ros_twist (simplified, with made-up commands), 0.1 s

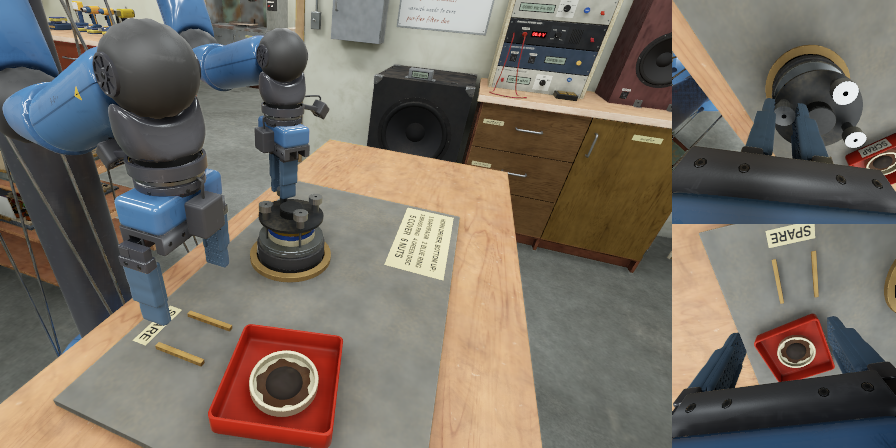R 451 -386 1005, 0 0 -100, 15 99 0, 94. L 467 -89 987, 0 0 -100, 73 -68 0, 23. Base. Camera 655 -673 1287, -12 84 -52, 98 18 7

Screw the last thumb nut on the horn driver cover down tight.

right_twist: {linear: {x: 0.000, y: 0.000, z: 0.000}, angular: {x: 0.00, y: 0.00, z: 0.00}}
right_gripper: {position: 0.094}
left_twist: {linear: {x: -0.003, y: -0.002, z: -0.003}, angular: {x: 0.00, y: 0.00, z: -0.50}}
left_gripper: {position: 0.038}
cmd_vel: {linear: {x: 0.000, y: 0.000}, angular: {z: 0.00}}
